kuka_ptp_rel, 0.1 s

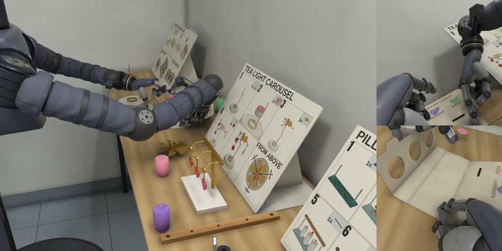R joints 61 8 -46 52 76 -88 -31, 581 -22 796, -41 -2 -91, 32 93 -17, 0, tips 33 78 95, 29 110 122, 5 40 64, -10 38 59, -22 37 55. L joints 38 59 -61 117 -2 -15 74, 543 118 863, 46 -50 -73, -66 36 -66, 72, tips 16 13 123, 15 -106 124, 6 -44 74, -10 -40 66, -22 -39 60. Torso joints 607. Base. Camera 155 -1129 1355, 34 85 -42, 93 -38 -2

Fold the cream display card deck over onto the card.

R: PTP_REL {A1 -0.02, A2 0.03, A3 0.00, A4 0.12, A5 -0.01, A6 -0.01, A7 0.07}
L: PTP_REL {A1 3.85, A2 -0.31, A3 -3.62, A4 -0.85, A5 3.49, A6 -0.86, A7 -1.31}
L: GRIP(71.3)
